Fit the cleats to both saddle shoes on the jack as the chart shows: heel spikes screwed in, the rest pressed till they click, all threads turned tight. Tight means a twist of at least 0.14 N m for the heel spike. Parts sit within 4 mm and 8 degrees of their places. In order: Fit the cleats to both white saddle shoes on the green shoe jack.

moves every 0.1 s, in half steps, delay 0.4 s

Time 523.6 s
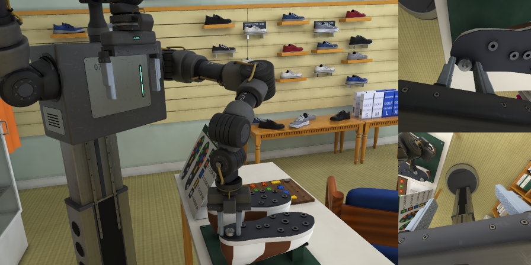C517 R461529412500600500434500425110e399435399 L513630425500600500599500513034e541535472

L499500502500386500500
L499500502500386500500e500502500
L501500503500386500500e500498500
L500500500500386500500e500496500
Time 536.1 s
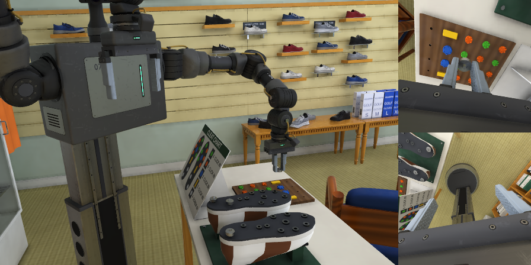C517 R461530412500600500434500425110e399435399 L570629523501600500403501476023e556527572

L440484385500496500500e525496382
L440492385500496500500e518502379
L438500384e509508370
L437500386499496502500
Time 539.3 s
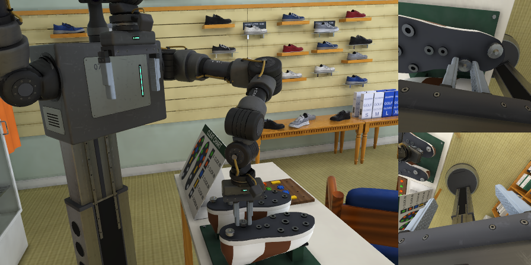C517 R461529412500600500434500425110e399434399 L523629435500600499401500516023e548529481

L502506501500612500500
Re498502499 L502506501500612500500e492488489
L503506499501612498500
L503506499500614500500e499504497
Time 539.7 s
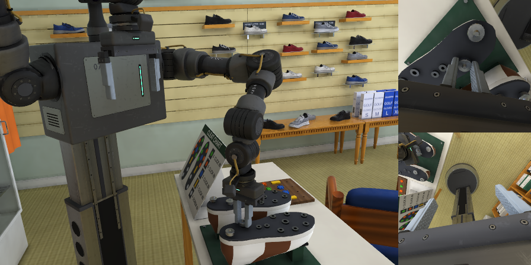C517 R461529412500600500434500425110e399434399 L523629435500600500442500582023e547524479

L503506499500614500500
L503506499500614500500e500508500
L503506499500614500500e500506500
L503506499500612500500e502510501
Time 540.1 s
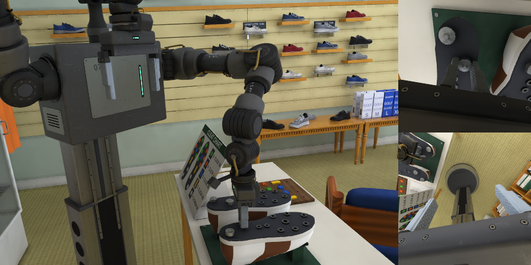C517 R461529412500600500434500425110e399435399 L523629435500600500517500598023e546522477

L503506499500612500500
L503506499500612500500e499504497
L503506499500614500500e499504497
L503506499500614500500e501510503
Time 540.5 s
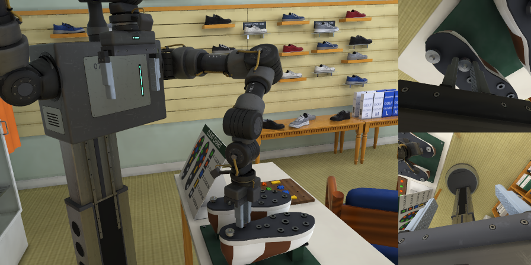C517 R461529412500600500434500425110e399435399 L523629435500600500583500556023e546522477

L501506498500612500500
Re499500502 L501506498500612500500e500506500
L501506498500612500500e500508500
L501506498500614500500
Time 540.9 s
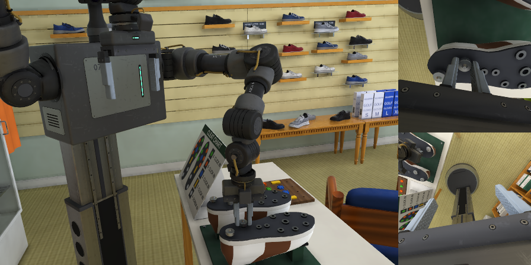C517 R461529412500600500434500425110e399435399 L523629435500600500598500480023e546522477

Re499500502 L501506498500614500500e500500500
L501506498500614500500
L501506498500606500500
L501506498500568500500
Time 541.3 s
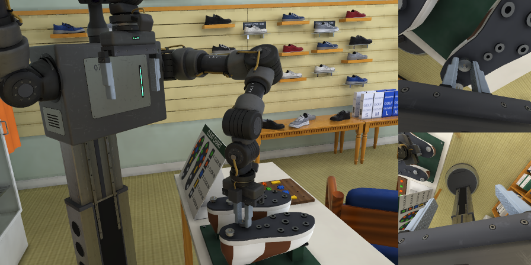C517 R461529412500600500434500425110e399435399 L523629435500600500555500417023e546522477

L501506498500528500500
hold
hold
L501500498
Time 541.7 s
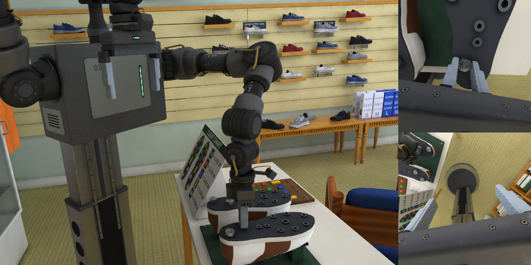C517 R461529412500600500434500425110e399435399 L523629435500600500491500400023e545520476

hold
hold
hold
hold
L500500500500500500511
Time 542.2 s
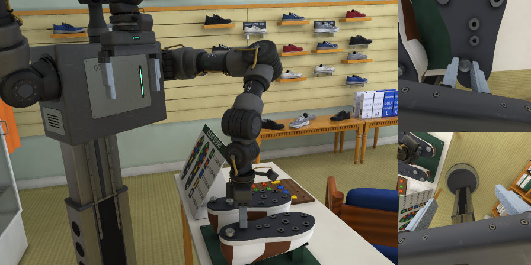C517 R461529412500600500434500425110e399435399 L523629435500600500488500401023e545519476

hold
hold
hold
L499502502500488500500
L499502502500448500500
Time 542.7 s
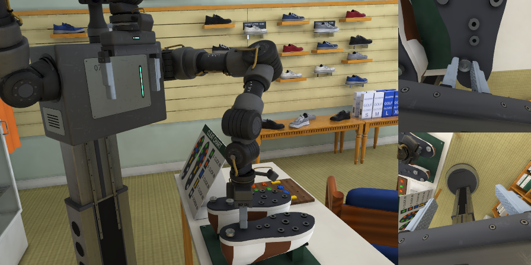C517 R461529412500600500434500425110e399435399 L523629435500600500488500401034e545519476

L502504501500410500500
L502502501500392500500
L500500500500388500500
L500500500500388500500
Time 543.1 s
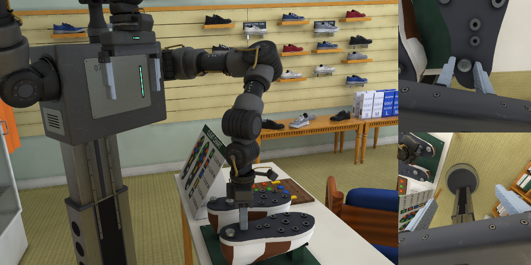C517 R461529412500600500434500425110e399435399 L523630435500600500503500400034e545521476

L500500500500388500500
L500500500498388499500
L499500502500388500500e504520509
L500500500500390500500
